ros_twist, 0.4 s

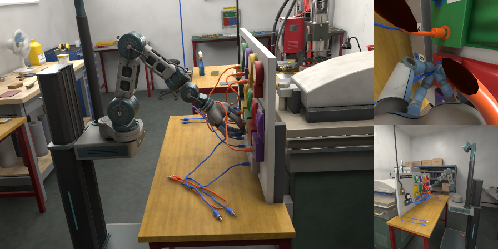R 631 -145 977, 76 -1 -65, 45 -72 54, 7, tips 0 -18 155, 8 0 157, 0 7 157, -19 0 156. Base. Camera 523 -1462 1522, -8 93 -36, 100 6 -7

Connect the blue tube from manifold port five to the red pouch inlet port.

twist: {linear: {x: 0.013, y: 0.002, z: -0.003}, angular: {x: 0.00, y: 0.00, z: 0.00}}
gripper: {position: 0.000}
thumb: {thumb_x: 0.000, thumb_y: 0.000, thumb_z: 0.000}
index: {index_x: 0.000, index_y: 0.000, index_z: 0.000}
middle: {middle_x: 0.000, middle_y: 0.000, middle_z: 0.000}
ring: {ring_x: 0.000, ring_y: 0.000, ring_z: 0.000}
cmd_vel: {linear: {x: 0.000, y: 0.000}, angular: {z: 0.000}}
